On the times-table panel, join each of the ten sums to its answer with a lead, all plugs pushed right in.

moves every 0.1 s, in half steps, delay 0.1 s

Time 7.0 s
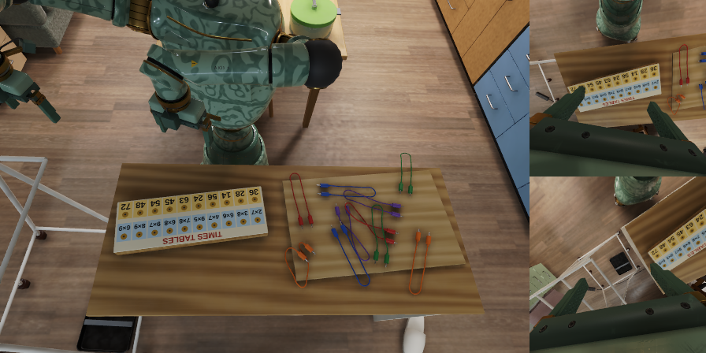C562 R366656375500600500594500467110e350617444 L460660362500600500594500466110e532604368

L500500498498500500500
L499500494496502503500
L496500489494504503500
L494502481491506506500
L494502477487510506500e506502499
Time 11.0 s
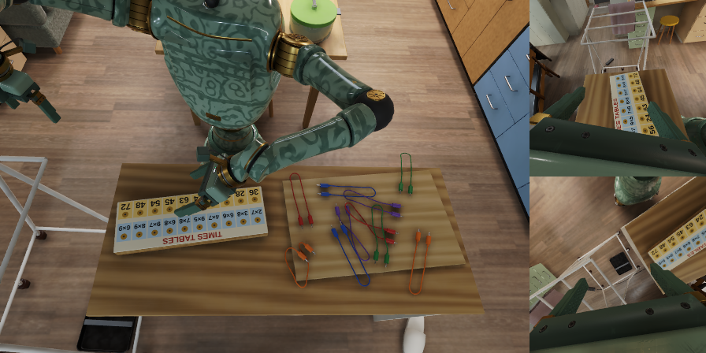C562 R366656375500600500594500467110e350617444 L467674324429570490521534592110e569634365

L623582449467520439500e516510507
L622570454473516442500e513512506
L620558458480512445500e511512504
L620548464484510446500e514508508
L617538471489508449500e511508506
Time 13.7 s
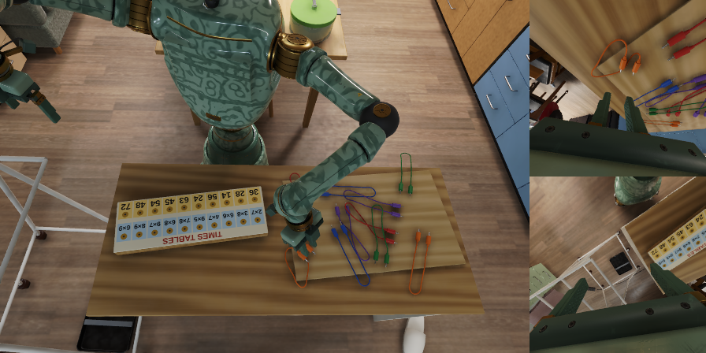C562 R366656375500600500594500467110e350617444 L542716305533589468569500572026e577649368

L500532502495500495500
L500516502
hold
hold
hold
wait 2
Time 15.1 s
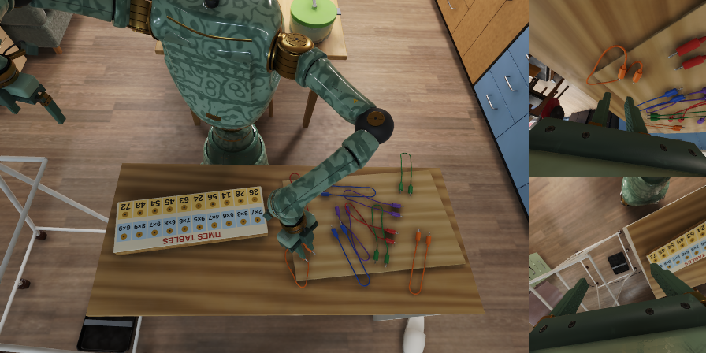C562 R369659373497600500599503488110e351619441 L542722306536587466569500572026e576650367

R531524482504438509500e509508472
R537528479504428509500e511508470
R543530478504420509500
R549534477506412511500
R553536478506406511500
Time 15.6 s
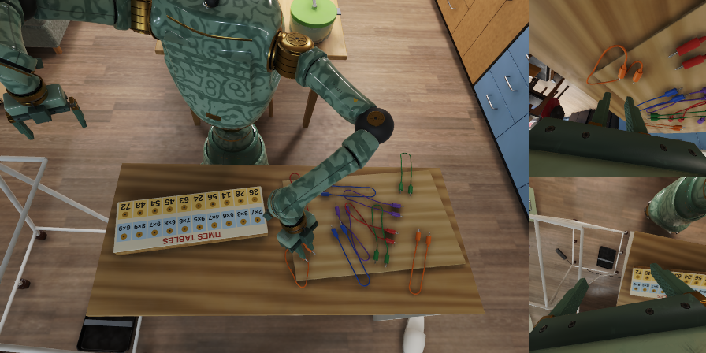C562 R379667367487599499581512557110e353623431 L542722306536587466569500572026e576650367

R559536477506400509500e513530461
R565538478506394511500e517532458
R569536479506392511500e518540456
R572534481506392509500e517542460
R572532485504394509500
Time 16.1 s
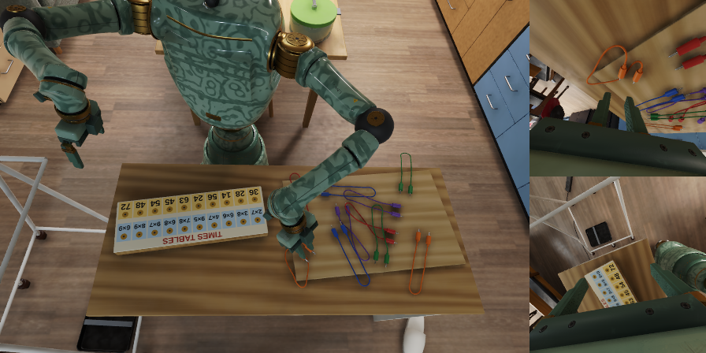C562 R398677361483598488493511599110e358634420 L542722306536587466569500572026e576650367

R573528487502396510500
R574524491500400510500
R574522493497404509500
R568516494496412509500e516542479
R562512497494420509500
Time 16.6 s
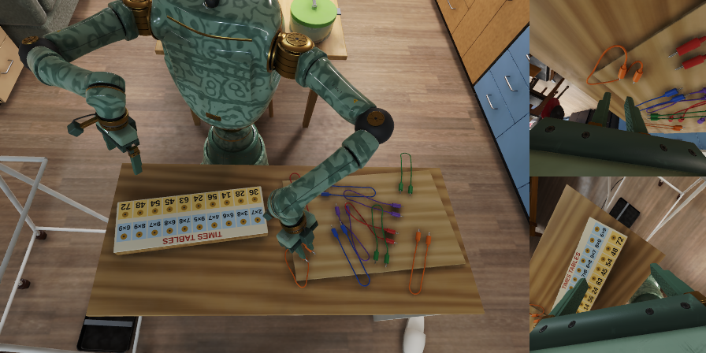C562 R418684358491596474415506552110e364647411 L542722306536587466569500572026e576650367

R557508500493428507500
R551504501491436506500
R543502500491446506500
R535500502493458505500
R527500501493468505500
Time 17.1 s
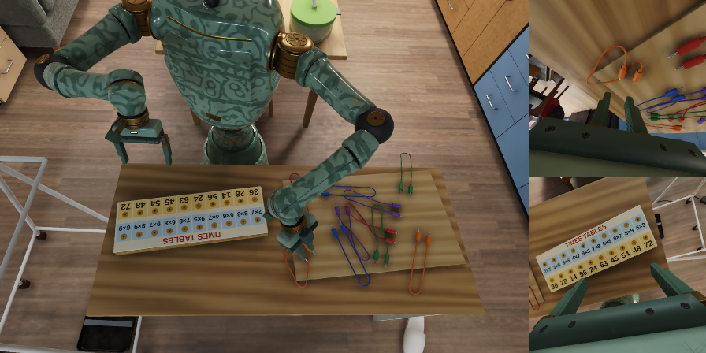C562 R431685357502594465400502498110e368656407 L542722306536587466569500572026e576650367

R519500503494476503500
R511498502498488500500
hold
R500500500500500500500
hold
hold
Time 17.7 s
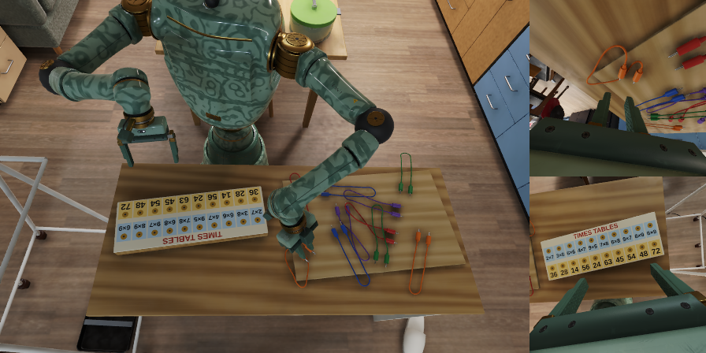C562 R433685357505593463401500486110e369658407 L542722306536587466569500572026e576650367

hold
R500498502
L507506503
L516518509
L525534516
L534548520498498498500
L531550517
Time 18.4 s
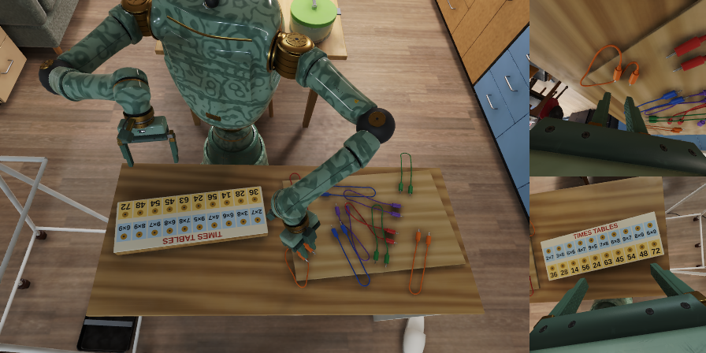C562 R433685358505593463401500487110e369658407 L546728308536587465569500572026e579653369

L520544511
L504532509
L492522512
L484512515
L481504520
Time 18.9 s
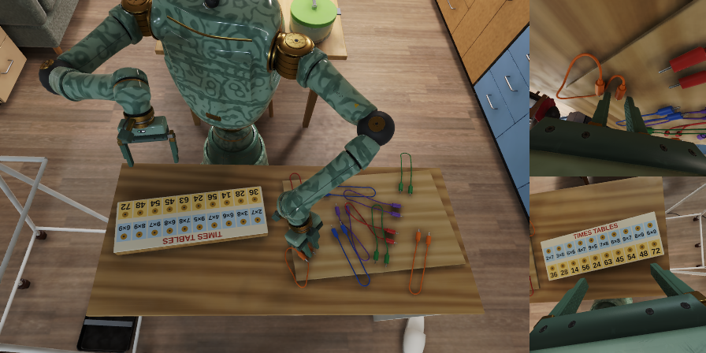C562 R433685357505593463401500487110e369658407 L548738311537586465569500573026e579657369

L486500515
L493500507
L498500502502498502474
hold
L500498500500500500500
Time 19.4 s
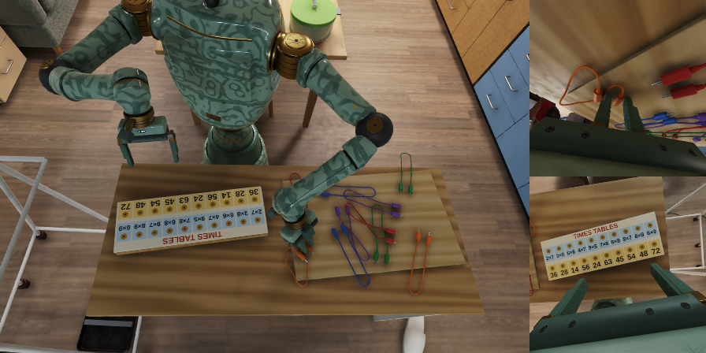C562 R433685357505593463401500487110e369658407 L546738314537587466568500573013e578657369

hold
hold
hold
R500500502500500500460 L500492502
R500500502500500500460 L500482502
R500498500500500500460 L500462502
